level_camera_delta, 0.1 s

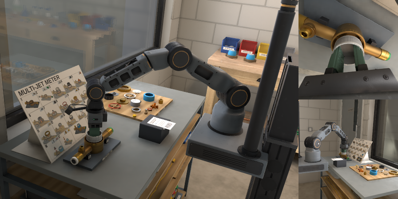R -165 603 1044, 0 100 0, -23 0 97, 24. Base. Camera 694, 4 38 92, 100 -10 0

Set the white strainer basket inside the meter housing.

R500506500500500500502 B500500500
